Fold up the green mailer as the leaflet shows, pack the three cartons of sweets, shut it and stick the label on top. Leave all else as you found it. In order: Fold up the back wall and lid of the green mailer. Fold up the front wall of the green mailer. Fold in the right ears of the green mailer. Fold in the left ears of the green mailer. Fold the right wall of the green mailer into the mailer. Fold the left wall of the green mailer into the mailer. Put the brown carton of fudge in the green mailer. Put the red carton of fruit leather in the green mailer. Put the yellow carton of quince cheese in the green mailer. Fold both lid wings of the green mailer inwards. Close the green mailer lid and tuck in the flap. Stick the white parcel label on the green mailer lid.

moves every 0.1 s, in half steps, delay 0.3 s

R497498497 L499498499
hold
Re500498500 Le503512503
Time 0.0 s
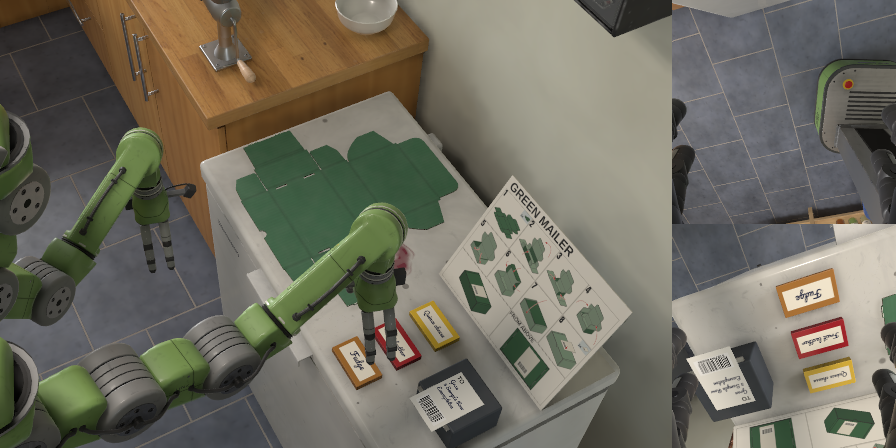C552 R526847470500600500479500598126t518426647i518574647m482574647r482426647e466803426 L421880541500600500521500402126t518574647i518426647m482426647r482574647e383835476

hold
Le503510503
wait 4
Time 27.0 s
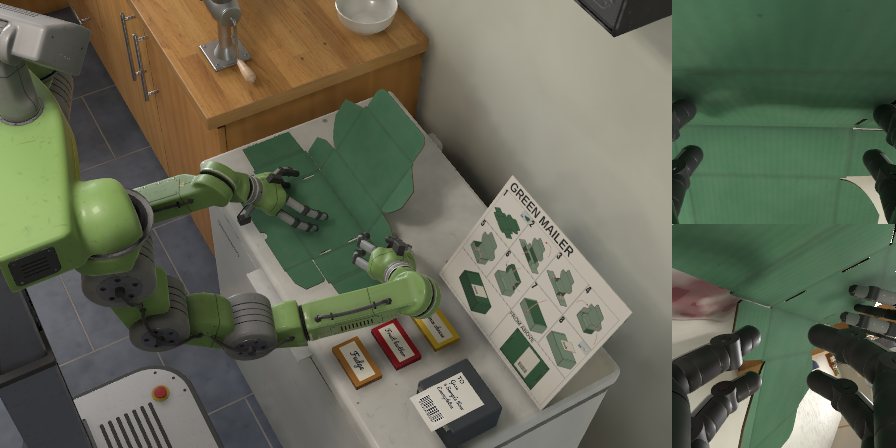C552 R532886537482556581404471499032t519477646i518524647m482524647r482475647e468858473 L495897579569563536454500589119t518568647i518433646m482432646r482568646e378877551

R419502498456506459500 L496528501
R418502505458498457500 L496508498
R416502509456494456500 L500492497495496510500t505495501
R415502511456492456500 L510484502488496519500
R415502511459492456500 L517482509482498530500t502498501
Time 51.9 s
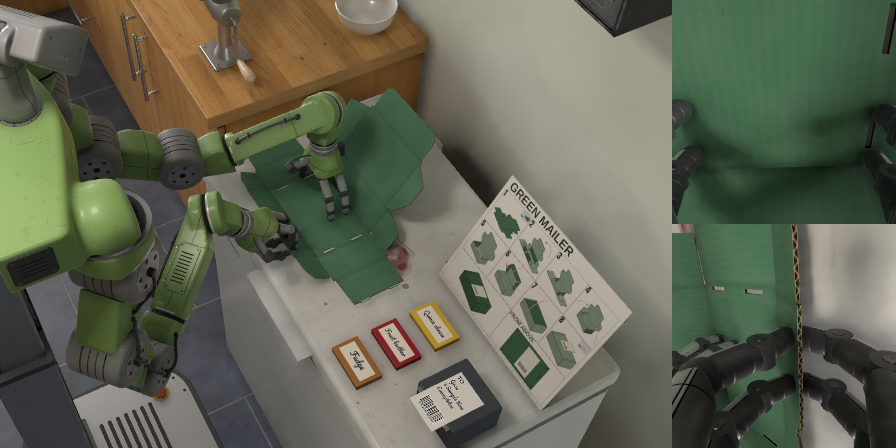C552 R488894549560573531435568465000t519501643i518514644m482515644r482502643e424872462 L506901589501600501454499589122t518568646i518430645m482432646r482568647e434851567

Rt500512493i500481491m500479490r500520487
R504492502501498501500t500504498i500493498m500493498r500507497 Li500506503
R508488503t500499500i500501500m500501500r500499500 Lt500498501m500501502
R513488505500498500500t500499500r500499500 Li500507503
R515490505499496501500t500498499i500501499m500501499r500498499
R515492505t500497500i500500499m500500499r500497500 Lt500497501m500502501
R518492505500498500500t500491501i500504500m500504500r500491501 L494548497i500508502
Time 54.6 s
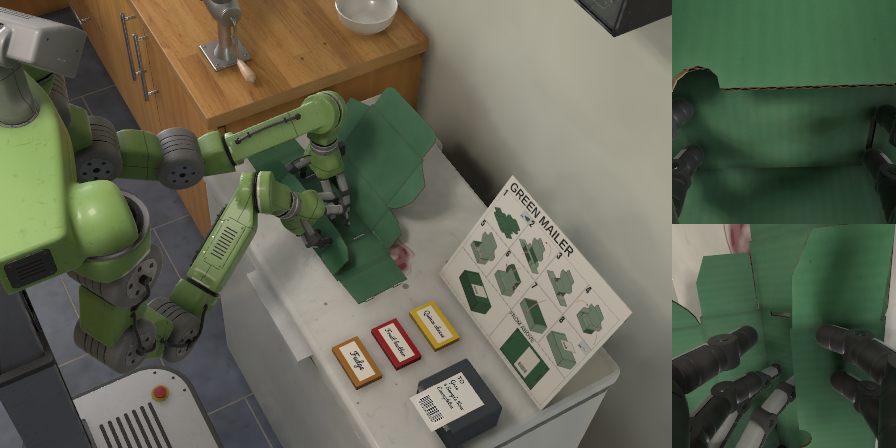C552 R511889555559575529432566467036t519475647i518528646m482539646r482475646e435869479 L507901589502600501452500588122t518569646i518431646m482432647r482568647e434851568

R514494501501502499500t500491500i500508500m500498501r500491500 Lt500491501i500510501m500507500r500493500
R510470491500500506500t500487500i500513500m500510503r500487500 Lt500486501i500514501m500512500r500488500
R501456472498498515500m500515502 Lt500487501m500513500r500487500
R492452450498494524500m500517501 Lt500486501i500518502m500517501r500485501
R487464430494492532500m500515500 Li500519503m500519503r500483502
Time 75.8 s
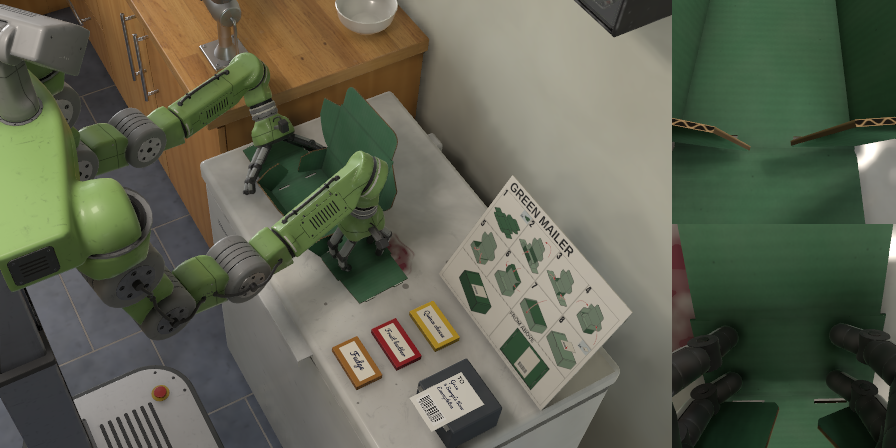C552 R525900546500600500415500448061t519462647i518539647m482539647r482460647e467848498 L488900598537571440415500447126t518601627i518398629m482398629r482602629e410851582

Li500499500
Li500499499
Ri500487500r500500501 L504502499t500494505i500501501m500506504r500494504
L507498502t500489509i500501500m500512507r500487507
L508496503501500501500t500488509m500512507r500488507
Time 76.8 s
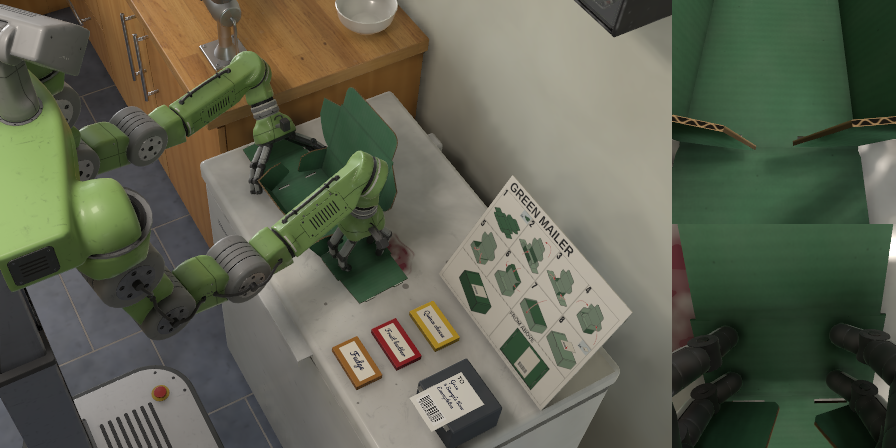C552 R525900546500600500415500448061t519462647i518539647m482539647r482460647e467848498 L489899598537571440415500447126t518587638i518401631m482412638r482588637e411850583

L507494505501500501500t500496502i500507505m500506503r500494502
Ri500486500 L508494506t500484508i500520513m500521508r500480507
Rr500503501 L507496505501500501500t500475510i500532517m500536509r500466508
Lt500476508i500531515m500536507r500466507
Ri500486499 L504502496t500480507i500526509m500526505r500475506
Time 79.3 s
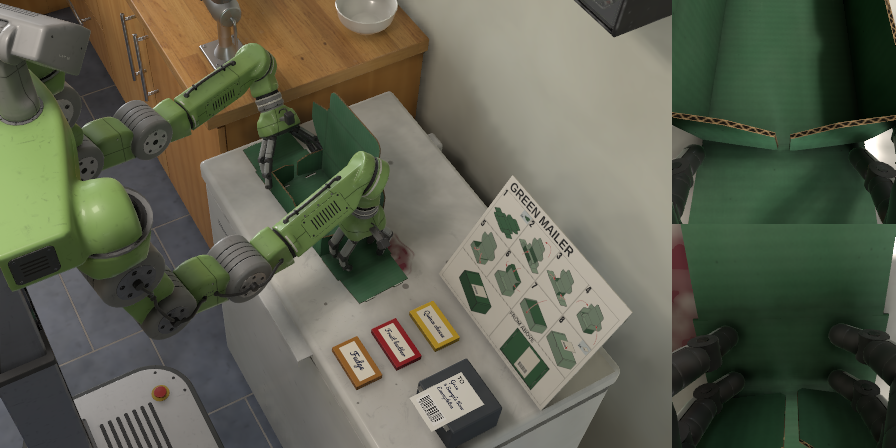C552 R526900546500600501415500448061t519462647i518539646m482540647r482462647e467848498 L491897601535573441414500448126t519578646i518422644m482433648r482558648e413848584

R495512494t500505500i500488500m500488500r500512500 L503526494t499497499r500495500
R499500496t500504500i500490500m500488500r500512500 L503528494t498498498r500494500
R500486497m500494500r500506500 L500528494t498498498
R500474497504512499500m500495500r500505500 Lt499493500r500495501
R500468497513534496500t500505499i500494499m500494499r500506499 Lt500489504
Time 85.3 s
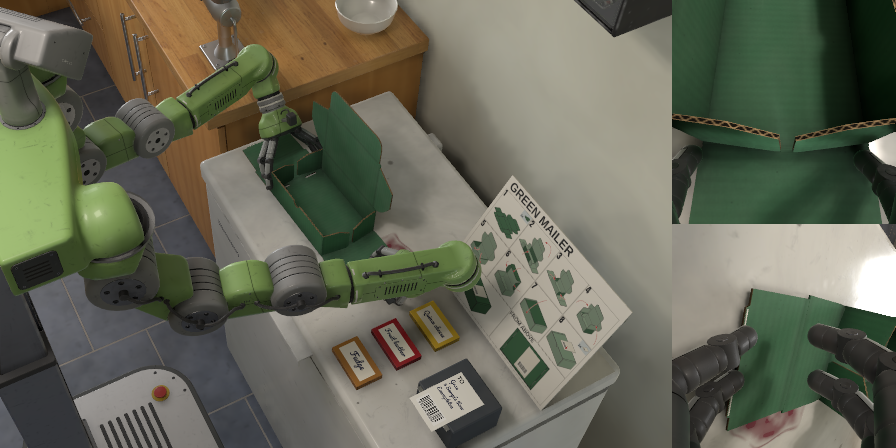C552 R534892525449575542442434547033t519475647i518524646m482525647r482460649e492832481 L491898601535573441415498448126t518579645i518423644m482432647r482560645e414847585

R483486523504500504500r500530493e495498507
R496504498504508507500r500525494e499504490 Le493520490
R515516472504518504500r500503500
R524534470501528501500r500489504
R522548482500534500500r500485504
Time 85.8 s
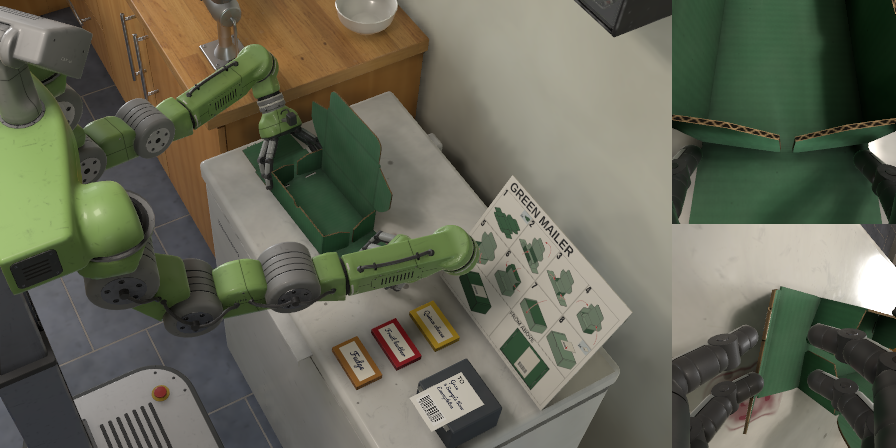C552 R532885529449575543443434548033t519475647i518524646m482525647r482487643e490831481 L491898601535573441415498448126t518579645i518423645m482431647r482560645e414848585

R516552494500534500500r500489503
R511542500500530500500
R504524502
hold
R501502501500502500500
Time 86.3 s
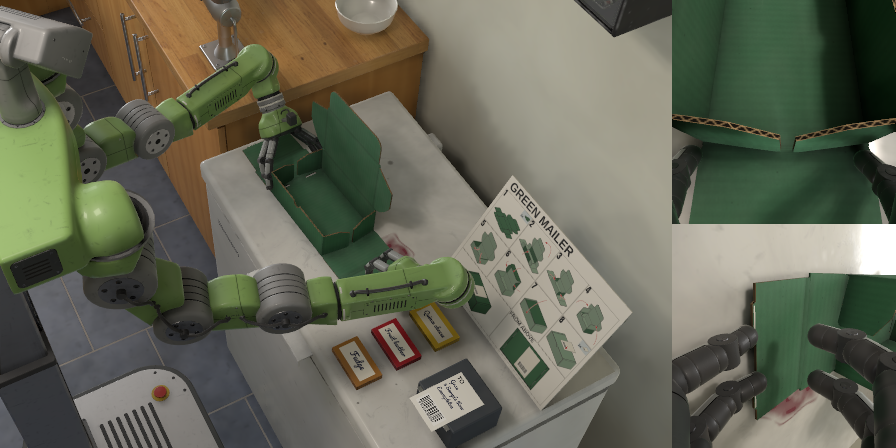C552 R537896524462574556459432561033t519475647i518524646m482525647r482477646e485842475 L491898601535573441415498448126t518579645i518423645m482431647r482560645e414848585

hold
Rr500499500
R498502504t500498500
R498502513500498500500
R496498520501496501500
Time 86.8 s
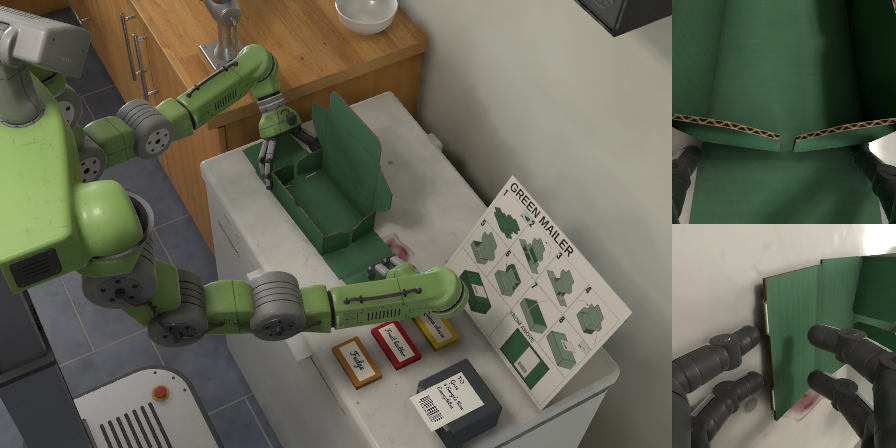C552 R538897524465574558462432563031t519477646i518524646m482525647r482476647e484843475 L491898601535573441415498448126t518579645i518423645m482431647r482560645e414848585

R495488518t499498501
R492482515
R489484521
R486492526t500501500
R485504531
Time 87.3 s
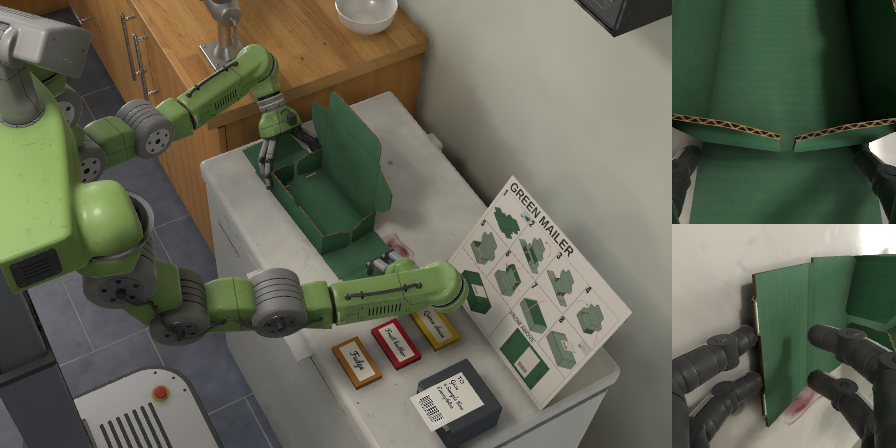C552 R537896527464573558461432562034t518474647i518524646m482525647r482475647e484842476 L491898601535573441415498448126t518579645i518423645m482431647r482560645e414848585

R483512532497500497500r500501500
R482514533492500494500t501501499
R485514528488500492500
R492510515490500495500
R498502504t500501500
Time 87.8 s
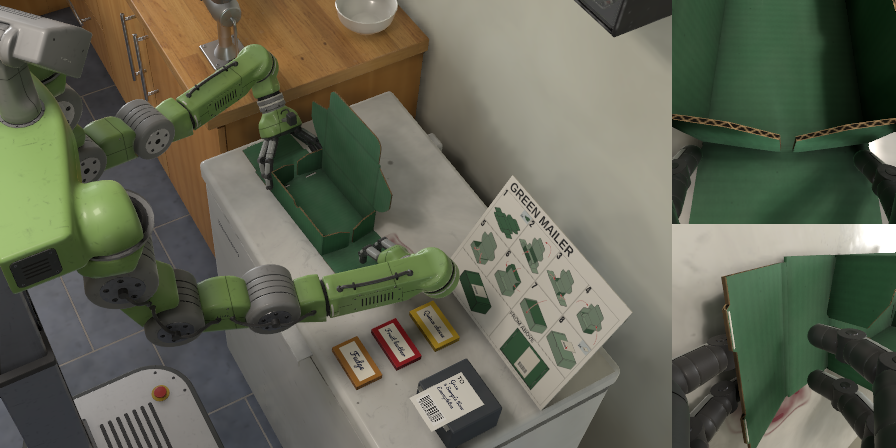C552 R532896535465575556460434563034t518475647i518524646m482525647r482475647e480844480 L491898601535573441415498448126t518579645i518423645m482431647r482560645e414848585

Rt500501500
hold
R500502500497500497500t499500500i500496500m500495500r500504500
R500504503483500488500t500499500i500495500m500494500r500505500
R497506506471500483500m500494500r500506500
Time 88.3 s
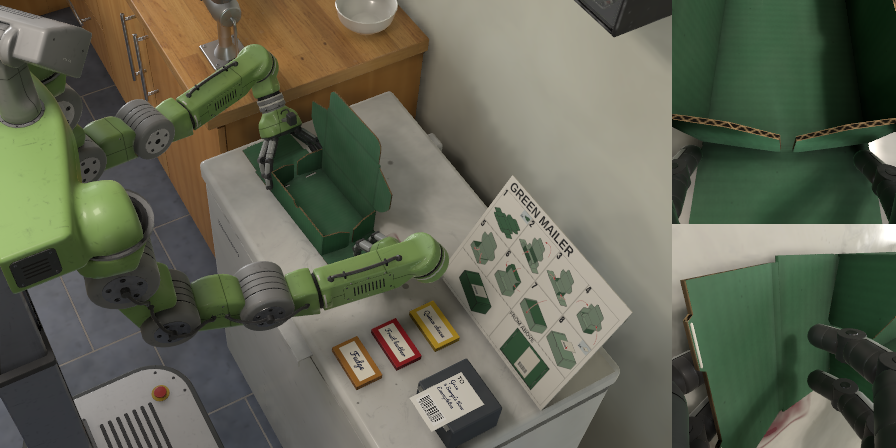C552 R531897537467579552458438567033t519475646i518524646m482525647r482475647e479845481 L491898601535573441415498448126t518579645i518423645m482431647r482560645e414848585

R495508507465500480500i500495500m500494500r500506500
R498510507467500479500t500500501i500498499m500498499r500503499
R498508507467500479500t500509498i500486495m500485494r500515494
R497508508467500479500t500518494i500474488m500474487r500527487
R495506510467500479500t500521490i500470484m500470483r500531483
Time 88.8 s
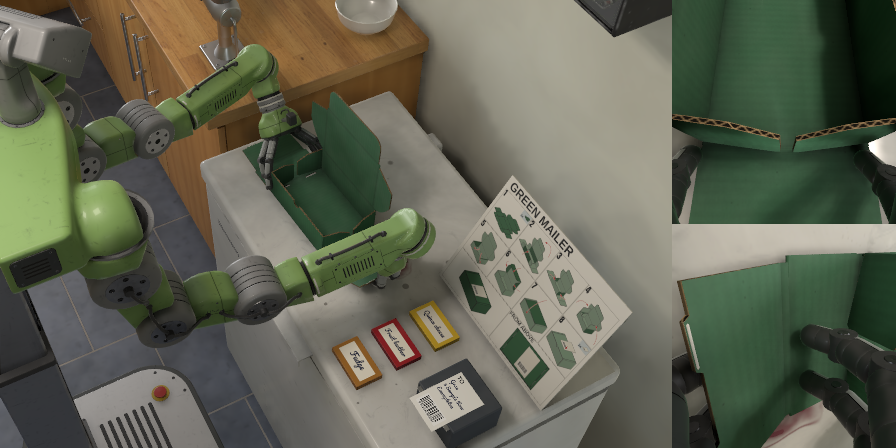C552 R531899537478591534451459577026t519477646i518518646m482517647r482481647e475846485 L491898601535573441415498448126t518579645i518423645m482431647r482560645e414848585

R494504511465500480500t500514493i500481489m500479488r500525486
R494504511467498482500t500507497i500484491m500482490r500521489
R492504512470498482500t500504499i500487493m500485492r500518492
R489502518475500485500t500503499i500489494m500487493r500516493
R486500524481500488500t500503499i500492496m500489495r500515494
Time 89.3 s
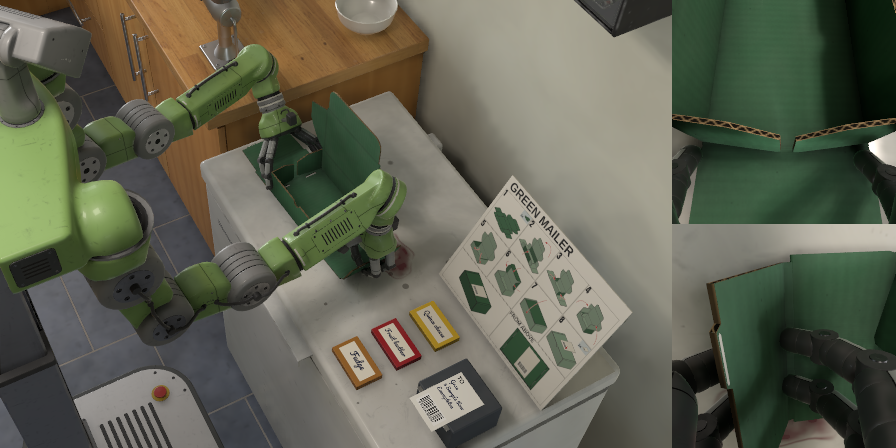C552 R530900538497600504447495585000t519490642i518505641m482505642r482491642e469846493 L491898601535573441415498448126t518579645i518423645m482431647r482560645e414848585

R483500526485498489500t500503498i500496497m500493496r500515493
R482500528488498492500i500499500m500496498r500515494
R482500530490498495500t500504498i500501500m500498498r500515493
R483502529494498497500t500506497i500498499m500496497r500520490
R485502522t500508497i500493496m500491495r500521491
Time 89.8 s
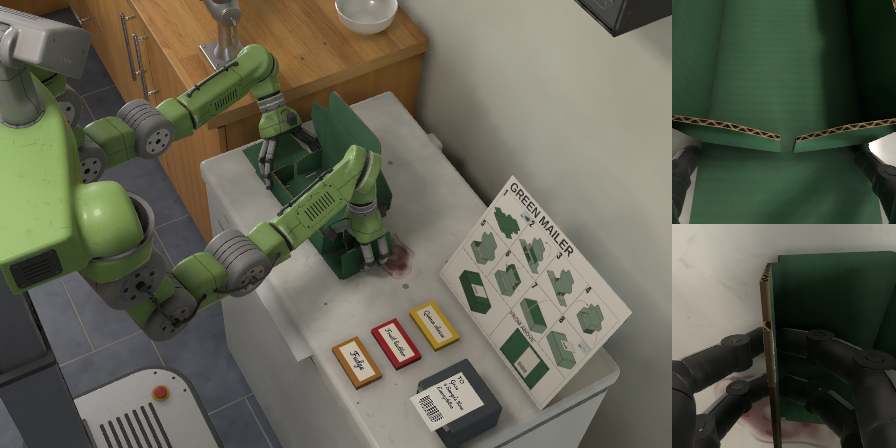C552 R528900542511598482449521583001t519486643i518502640m482502641r482487644e465846501 L491898601535573441415498448126t518579645i518423645m482431647r482560645e414848585

Rt500511495i500490493m500489493r500524488
R489504515501500501500i500490494m500489493r500525488
Ri500492495m500490494
Lt500496501
R490502512504498504500t500508497i500495497m500494496r500517493 Lt500493501
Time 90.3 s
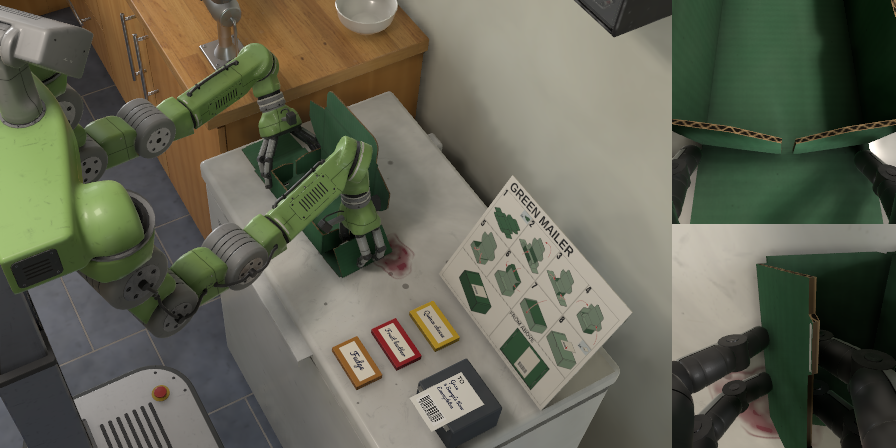C552 R527900544513597479449525582001t519484644i518501640m482501640r482484645e464845503 L491898601534573441414498449126t518579645i518423644m482431647r482560644e414848585

R494498505514498509500t500502499i500499499m500499499r500504499 Lt500491503
R500496500522498515500t500499500i500501500m500501500r500499500 Lt501488504
R503494494528500518500t500499500i500501500m500502500 Lt501487505
R506492489529500520500t500499499i500502500m500502500r500500499 Lt502488505
R509494486529500520500t500499499i500503500m500503500r500500499
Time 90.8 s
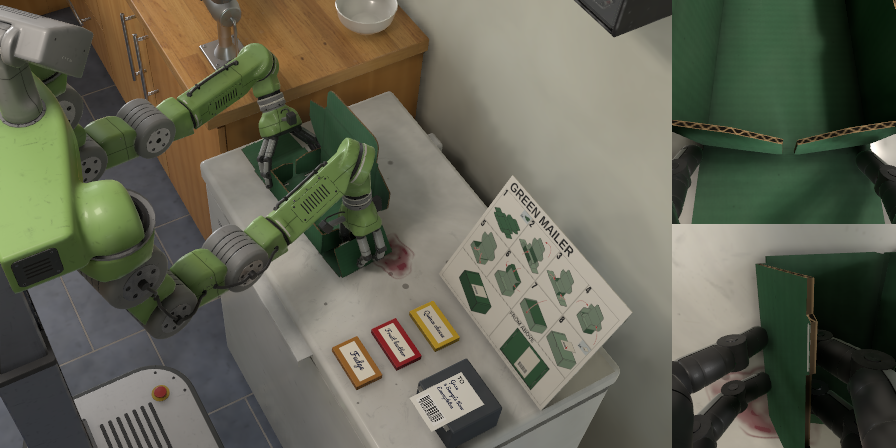C552 R527899544509599487447516583004t519482644i518501640m482502640r482482646e465845501 L491898601534573441414499448126t518578644i518423645m482431647r482561644e414848585

R511494485530500521500t500496500i500510502m500510502r500497499
R511494485530500521500t500493502i500517505m500516505r500496501
R509492486526500517500t500493502i500517505m500516505r500495501
R507496490517500509500t500497502i500512504m500512504r500498501
Rt500501501i500507502m500507502
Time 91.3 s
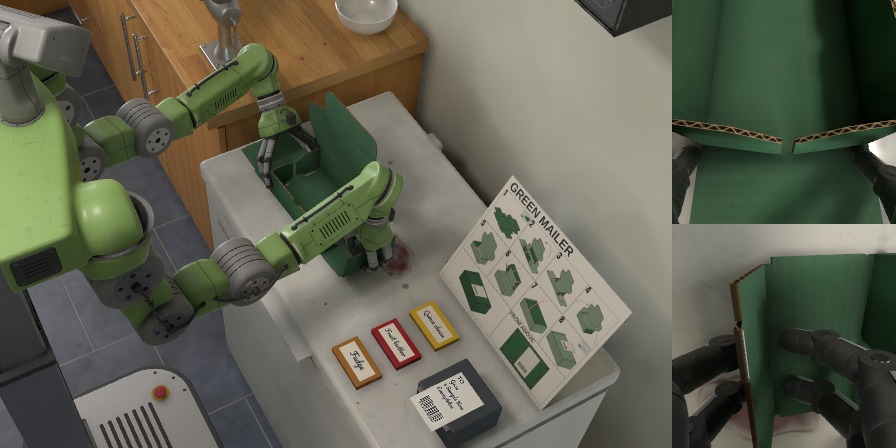C552 R529897541491599514447484583018t519476645i518511642m482511643r482478645e470844492 L491898601534573441414498448126t518577645i518423645m482431647r482560644e414848585

Rt500503500i500504501m500504501
R500500500
Rt500503500i500496500m500496500r500503500
R503502497503500503500t500505500r500505500
R506504495504500504500t500499500i500495500m500495500
R505504493506500503500t500498500i500495500m500495500r500499500
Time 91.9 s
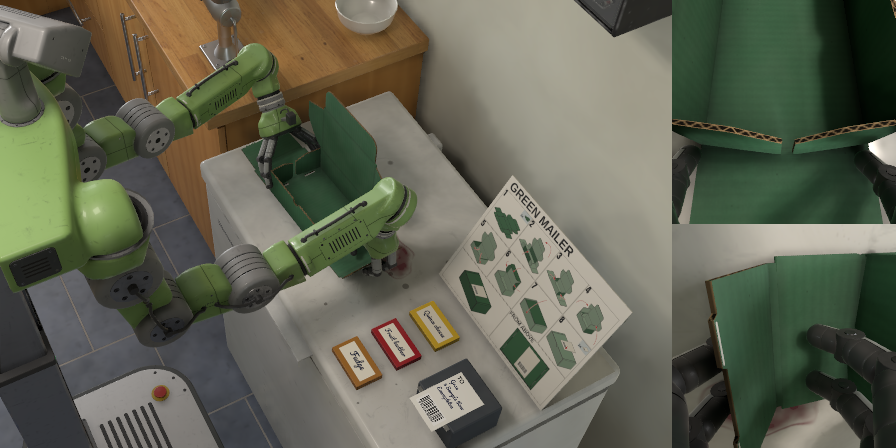C552 R529896540487597521448475582033t519475646i518524646m482523647r482475646e471844490 L491898601534573441414498448126t518577645i518423645m482431647r482560644e414848585

R503504494507500505500i500495500m500495500
R503504494507500505500i500495500m500495500
R504502496507500505500i500495500m500495500
R505504493507500505500i500495500m500495500
R505504493507500505500i500495500m500495500
